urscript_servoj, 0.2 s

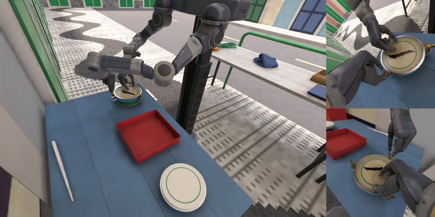R joints 73 51 -113 113 49 -43 36, 393 -69 67, -15 44 -89, 94 34 1, 18, tips 18 23 123, 16 68 124, 7 44 72, -10 40 65, -22 40 58. L joints 2 65 -57 45 87 -91 -87, 513 -35 101, 0 0 -100, 53 85 0, 6, tips 16 -32 124, 15 -62 125, 7 -44 75, -10 -40 66, -21 -39 59. Torso joints 649. Base. Camera 690 717 577, -46 -62 -64, -84 54 7
servoj([1.2809, 0.8952, -1.9650, 1.9717, 0.8558, -0.7432, 0.6355]) # right
rq_move(208) # right
set_thumb([0.018, 0.023, 0.123]) # right
set_index([0.016, 0.068, 0.124]) # right
set_middle([0.007, 0.044, 0.072]) # right
set_ring([-0.010, 0.040, 0.065]) # right
set_little([-0.022, 0.040, 0.058]) # right
servoj([0.0291, 1.1361, -0.9991, 0.7767, 1.5098, -1.5841, -1.5132]) # left
rq_move(238) # left
set_thumb([0.016, -0.032, 0.124]) # left
set_index([0.015, -0.062, 0.125]) # left
set_middle([0.007, -0.044, 0.075]) # left
set_ring([-0.010, -0.040, 0.066]) # left
set_little([-0.021, -0.039, 0.059]) # left
set_torso([0.649])
set_base([0.000, 0.000, 0.0000])

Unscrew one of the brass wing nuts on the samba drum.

servoj([1.2801, 0.8883, -1.9763, 1.9573, 0.8464, -0.7419, 0.6323]) # right
rq_move(195) # right
set_thumb([0.015, 0.021, 0.125]) # right
set_index([0.015, 0.073, 0.125]) # right
set_ring([-0.010, 0.041, 0.065]) # right
set_little([-0.021, 0.040, 0.058]) # right
servoj([-0.1554, 1.2574, -1.0138, 0.4387, 1.5311, -1.7698, -1.9648]) # left
rq_move(237) # left
set_index([0.015, -0.063, 0.125]) # left
